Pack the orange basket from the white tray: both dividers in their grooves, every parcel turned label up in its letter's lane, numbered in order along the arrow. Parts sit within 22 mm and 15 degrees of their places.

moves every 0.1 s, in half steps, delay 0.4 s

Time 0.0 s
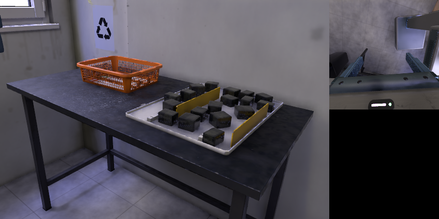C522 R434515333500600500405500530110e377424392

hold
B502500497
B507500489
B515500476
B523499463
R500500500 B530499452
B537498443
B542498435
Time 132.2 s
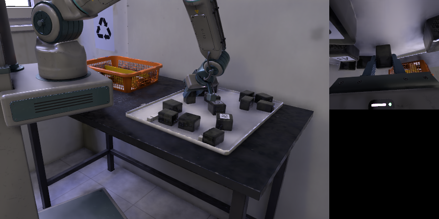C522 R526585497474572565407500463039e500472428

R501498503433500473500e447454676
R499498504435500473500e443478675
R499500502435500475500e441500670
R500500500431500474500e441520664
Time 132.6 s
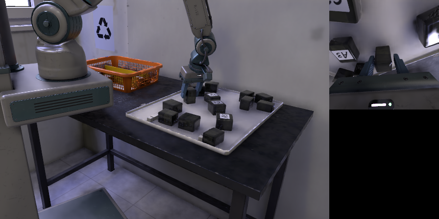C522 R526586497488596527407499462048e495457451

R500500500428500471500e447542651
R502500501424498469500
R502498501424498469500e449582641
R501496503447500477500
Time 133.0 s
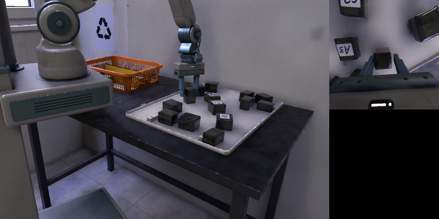C522 R525586497506598483407499463048e484451485

R502498501475500487500
hold
hold
R499500502500500500487
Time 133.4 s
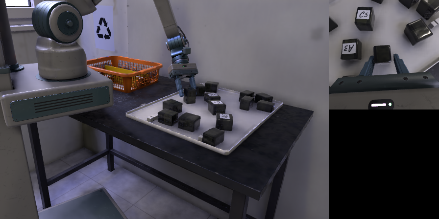C522 R525586498524575438407499463048e474463514

hold
R500498500502500501500
R501492498524500510500
R499480497550500522496
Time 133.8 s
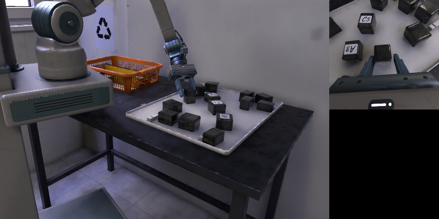C522 R526585498527570434407500463046e471467519

R500476494569500528500e534410366
R501484496572500529500e536428360
R502492501573500528500e542452354
R503496499569502526500e552476344
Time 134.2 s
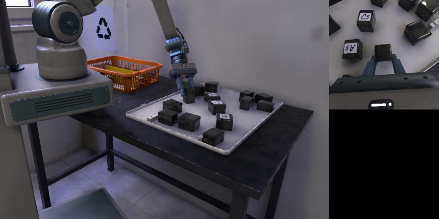C522 R526585498523578442407500463038e472464517

R503500497565502525500e558498338
R503504497565500525500e559520336
R501512498569500526500e562548329
R501518498577500529500e562578327
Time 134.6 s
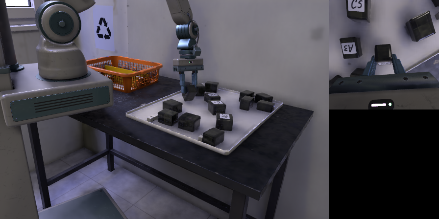C522 R525582497505599486407499463038e480450489

R503518499575500528500e555598335
R504516501564502522500e542602362
R502512501545502516500e525584403
R499508502525500509500
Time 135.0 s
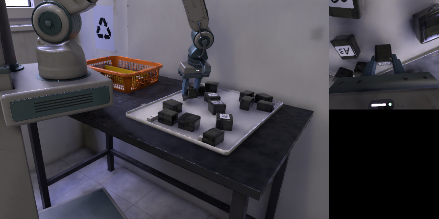C522 R525584497486594531407499462038e492453458

R499504502
hold
hold
R497504501479500493510
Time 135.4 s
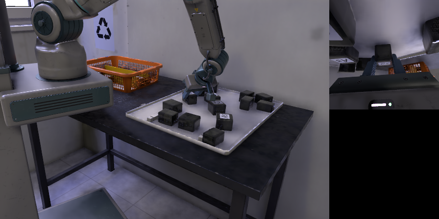C522 R526587496474572564407500463038e501471431

R497506501457500483500
R498500506439500475500
R499500502431500474500e459414659
R499496502430500471500e452432668
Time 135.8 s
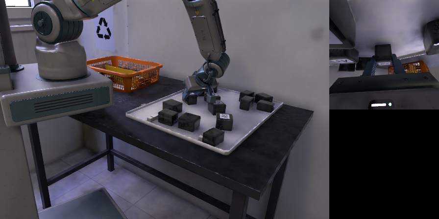C522 R526587496473572565407500462042e501473429

R499498502435500473500e446454668
R501496503450500478500
R502498501472500488500e469492582
R501498498489500496500
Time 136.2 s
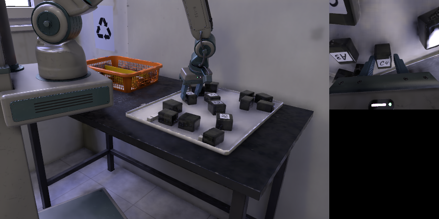C522 R525587497488595529407499463048e496458452

hold
hold
R501458503498498499500
R507418509496494499500
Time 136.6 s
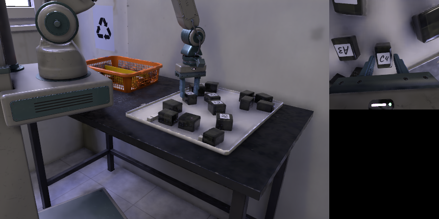C522 R525587497500600501407500463048e487452479

R526402535484478492500
R548422563469462485500
R568464589458446475500
R579502602455438465500
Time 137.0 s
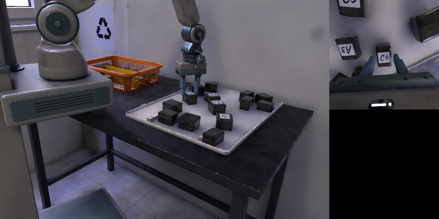C522 R526581497501600499407500462048e485450479

R582526605457434460500
R582530605463436455500
R570528590470444458500
R555522572480454466500
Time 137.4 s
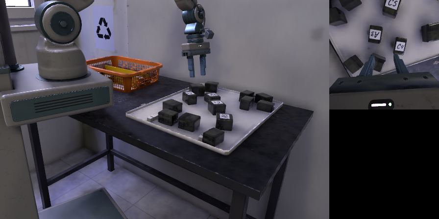C522 R536569511516597480422500437048e475446490

R532512543490472480500
R511504517497490490500
R502502501
hold
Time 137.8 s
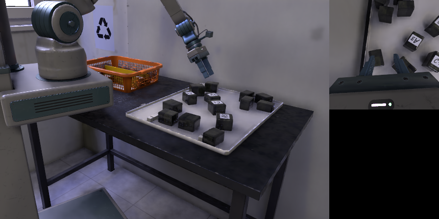C522 R551574530552581472454499411048e468461517

hold
hold
R501500498
hold
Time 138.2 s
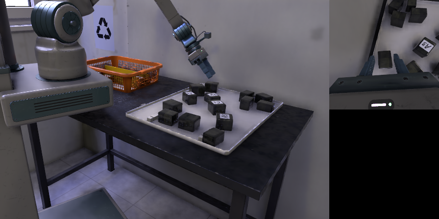C522 R554575534559576475461500408048e464466524

R501500498
hold
hold
R501524498500500500508
R503548499
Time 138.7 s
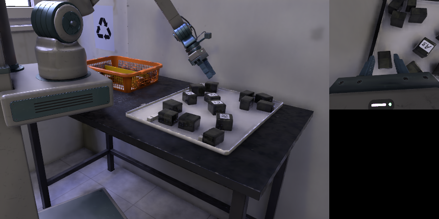C522 R554575534559576475461500408048e465466524

R503554499
R502540501
R500522500
hold
hold
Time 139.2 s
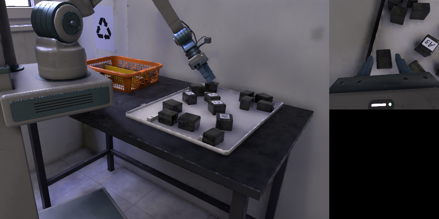C522 R554581534559576475461500408056e465470526

hold
hold
hold
R500498500
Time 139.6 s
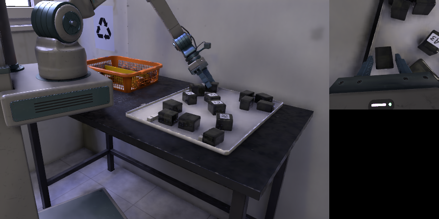C522 R555585534560576475461500408056e466474528

hold
hold
hold
R500500500500500500483
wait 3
R501488496506506508500
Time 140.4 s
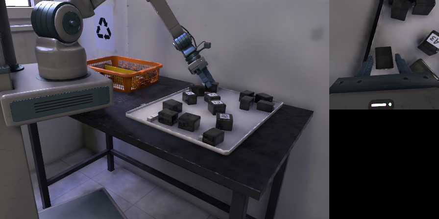C522 R555585534559576475461500408056e466474528

R501466490514520526496
R511448463523532542500e590436377
R519448426533540552500e594446357
R523460398538542554500e593462342
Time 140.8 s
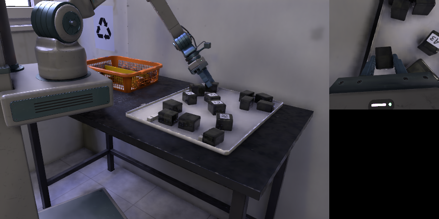C522 R555585534559576475461500408043e466474528

R526472378542540551500e589480330
R528480366544540545500
R527484361545540541500
R529484362548540538500
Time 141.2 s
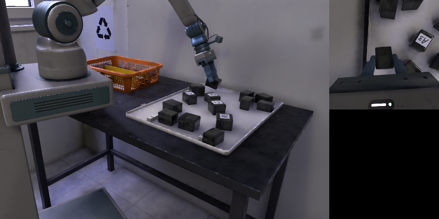C522 R556577527534591477444500417043e481464508

R530486360550538534500
R530486360553540529500
R527490361557540526500
R524510375560540523500
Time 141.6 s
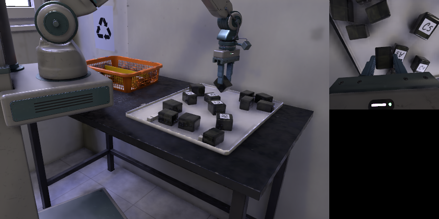C522 R561573501499600501423500436043e497462474

R519552409561542519500
R512580447554538515500
R503576478539526509500
R501550496522516503500
